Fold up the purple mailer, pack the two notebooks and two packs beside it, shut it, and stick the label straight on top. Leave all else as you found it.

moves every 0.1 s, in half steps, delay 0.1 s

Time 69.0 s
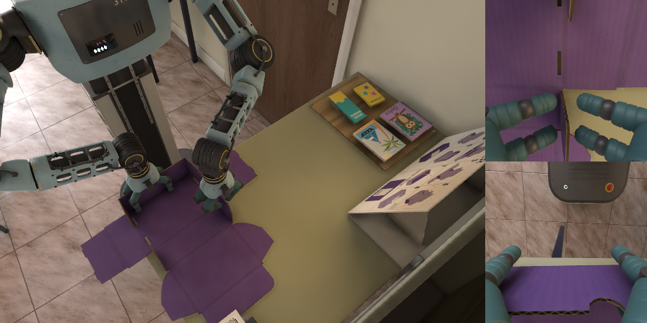C556 R422732379498600502580500560095t519444632i519556631m481553632r481446632e358650347 L473726370500600500578500562017t519517609i519484609m481484609r481516609e498664442

R503520492m500488502
R504520491i500501500m500489501r500514501
Rm500490501
R502520494r500513501
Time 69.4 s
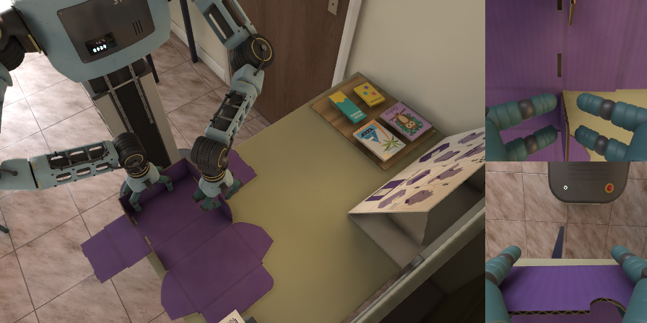C556 R422732379498600503580500560095t519444632i519556630m481553632r481447632e359650347 L472726371501600500578500562017t519517609i519484609m481484609r481516609e498664442

Rm500490502r500512502
Ri500500501m500491502
hold
Rm500492502r500511503 Lm500505503r500495503
hold
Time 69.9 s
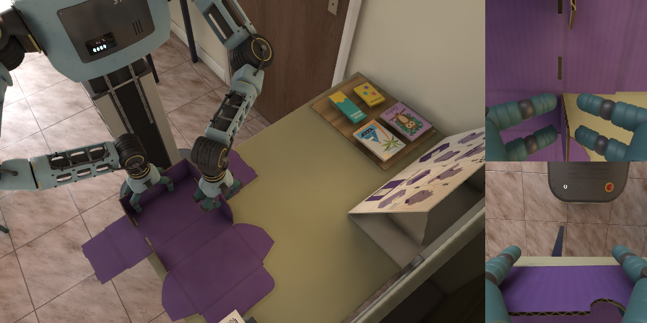C556 R422732379498600503580500560097t519444632i519557631m481554631r481446631e359650347 L472726370500600500578500562017t519517609i519484609m481484609r481516609e498664442

Rm500493502r500510502 Lm500507499r500493499
Ri500499500m500494502 Lm500509496r500491496
Rr500509502 Lm500509495r500491495
Rm500495502 Lm500508496r500492496
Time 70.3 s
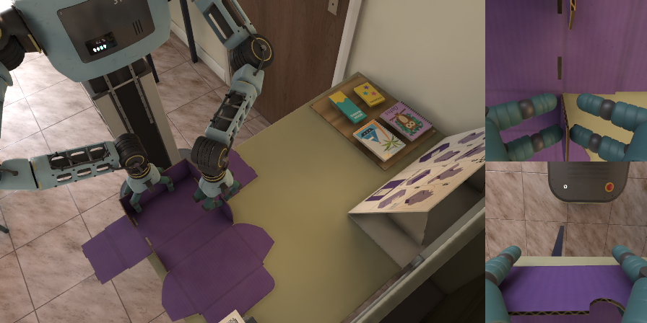C556 R422732379498600503580500560096t519444632i519557631m481553631r481446632e359650347 L472726370500600500578500562017t519517609i519484609m481491610r481510610e498664442

Rr500508502 Lm500508495r500492495
Rm500496502 Lm500508494r500491494
Rm500496501r500507502 Lm500508494
Rm500497501 Lr500492494
Rr500506502
Rm500498501
Rm500499501
Rr500505502
Rm500500501r500505501
Rm500501500r500504501
hold
Rr500503501
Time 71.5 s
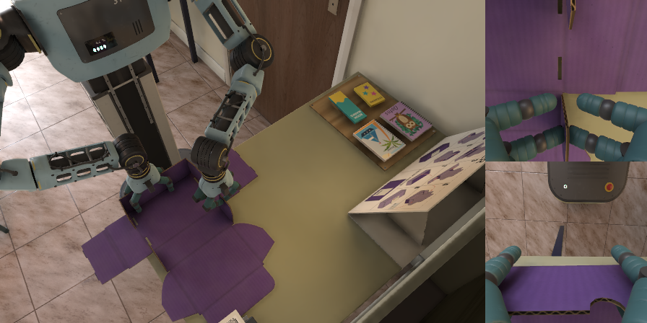C556 R422732379498600503580500560096t519444632i519556631m481554631r481446632e359650347 L472726370500600500578500562017t519517609i519484609m481493609r481507609e498664442

Rm500502500 L502500497
Rr500502501
hold
Rm500503500r500501501
hold
Rm500504500r500500501
Ri500500499
Rm500505499r500499500 L494498505500502500500
L485496517
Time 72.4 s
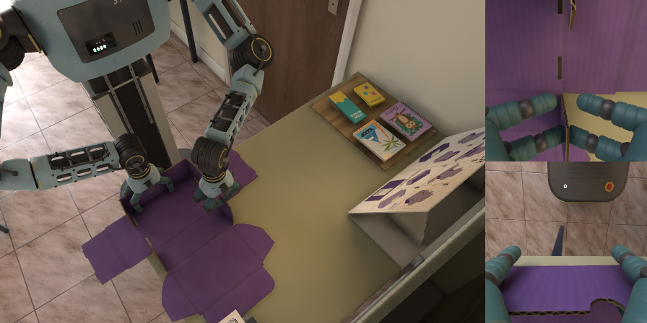C556 R423732379498600503580500560096t519444632i519556631m481554632r481446632e359650347 L473726370500600500578500562017t519517609i519484609m481493609r481507609e498664442

Rm500506499r500498500 L477494528500504500500
L472498534
Rr500497500 L469502539
Ri500500501m500504500r500497501 L468508541
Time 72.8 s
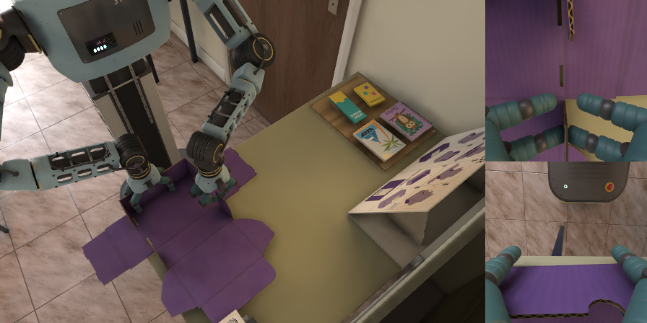C556 R423732379498600502580500561095t519444632i519556630m481557631r481446631e359650347 L470725374501600500579500561017t519517609i519484609m481493609r481507609e499665444

L466514540
Rr500498501 L467522535
Rm500499500 L466530532
Rm500498501r500500501 L466538530
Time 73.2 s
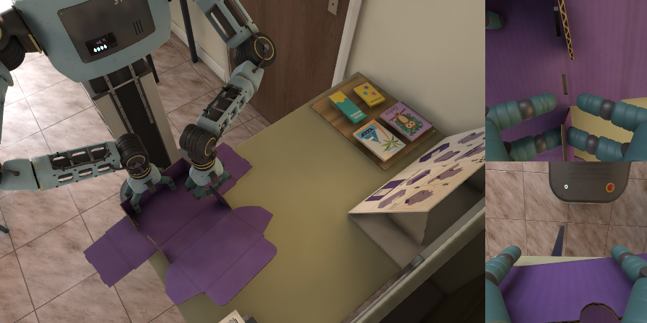C556 R423732379497600502579501561095t519444632i519556631m481560630r481443631e359650347 L465726379501600499579500561017t519517609i519484609m481493608r481507607e499667447

L468546524497500498500r500493497
Rm500497501 L471554516490500490500
Ri500501500m500496501r500501501 L477550508488500489500
L488540503490500493500
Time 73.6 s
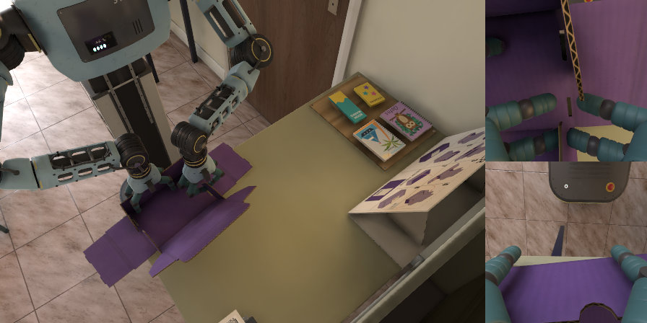C556 R423732379498600502579501561095t519444632i519556631m481560630r481443631e360650347 L460731383505600495579499561017t519517609i519484609m481493606r481507606e498669450

Rm500495501
Rm500494502 L501520498
Rr500502501
Rm500493502
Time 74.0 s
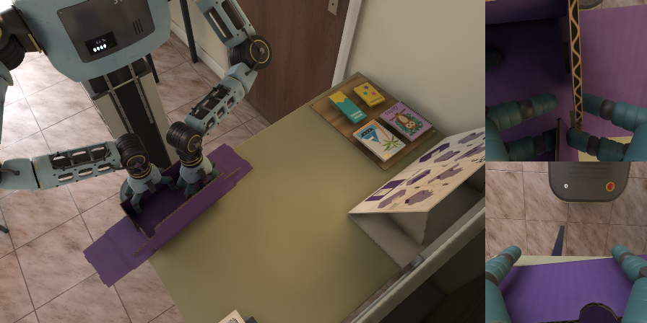C556 R423732379498600502580501561096t519444632i519556631m481559630r481442631e360650347 L459734383507599491579500561017t519517609i519484609m481492607r481507606e497671451

Rm500492502
Ri500500499r500503501 L501512498502498501500
Rm500491502 L499516502502492501500
L496520505502488501500
Rm500490502r500504501 L496522509502486501500
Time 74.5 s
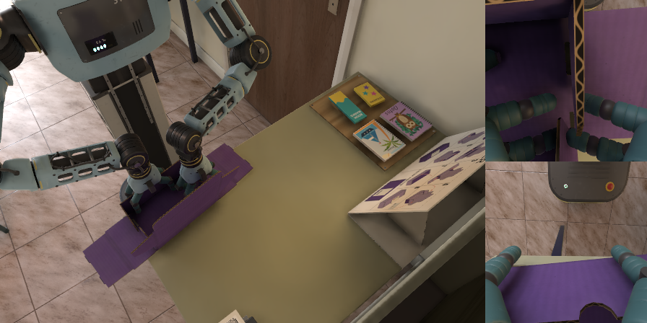C556 R423732379498600502580500561095t519444632i519556631m481559630r481442631e360650347 L459734383508599491578500563017t519517609i519484609m481493607r481507606e497671451

Rm500489502 L497518508502486501500
L498514506
Rm500488502r500505501 L499510502
Rm500487502
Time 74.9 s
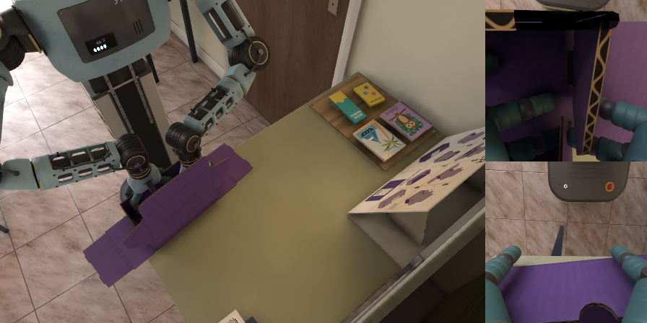C556 R423732379498600502580500561095t519444632i519555631m481559630r481442630e359650347 L458736385508599491573500568017t519517609i519484609m481493608r481506606e496673452

hold
Rm500486503r500506502
hold
Ri500502500m500485503 Li500505503
Rr500507503
Rm500484503 Li500509494
Rr500508503 Li500510493
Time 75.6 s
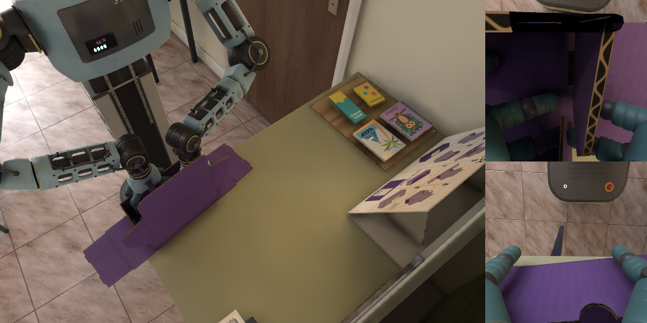C556 R423732379498600503580500561096t519444632i519556631m481559630r481442630e359650347 L458736385508599491573500568014t519517609i519487610m481493608r481506607e496673452

Rm500484503 Li500510493
Rm500483503r500509502 Li500508494
Li500507496
Ri500500501 Li500507496
